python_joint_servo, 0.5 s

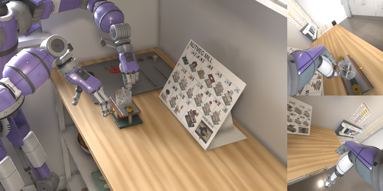R joints 89 50 -61 124 -123 95 -117, 458 -155 315, 0 0 -100, 100 0 0, 96, tips 15 -12 123, 21 106 124, 4 106 125, -13 107 122. L joints 76 78 -81 116 83 -41 -9, 409 253 150, 0 0 -100, -71 71 0, 8, tips 15 -30 125, 15 -63 126, 6 -44 67, -10 -41 59. Torso joints 517. Base. Camera 1050 -1220 1120, -31 79 -54, 93 36 0
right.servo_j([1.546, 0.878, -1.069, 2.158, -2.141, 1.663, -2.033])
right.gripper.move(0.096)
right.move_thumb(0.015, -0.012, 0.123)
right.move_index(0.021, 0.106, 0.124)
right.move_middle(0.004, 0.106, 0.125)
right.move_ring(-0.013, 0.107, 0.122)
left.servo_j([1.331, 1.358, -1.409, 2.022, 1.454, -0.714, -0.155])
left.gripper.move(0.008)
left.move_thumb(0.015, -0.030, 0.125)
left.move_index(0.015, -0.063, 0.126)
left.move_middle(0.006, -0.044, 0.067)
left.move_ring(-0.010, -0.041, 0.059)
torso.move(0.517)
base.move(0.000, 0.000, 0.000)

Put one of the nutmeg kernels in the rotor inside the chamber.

left.servo_j([1.314, 1.350, -1.415, 2.015, 1.441, -0.694, -0.157])
left.gripper.move(0.000)
left.move_thumb(0.016, -0.037, 0.123)
left.move_index(0.016, -0.057, 0.124)
left.move_middle(0.006, -0.044, 0.066)
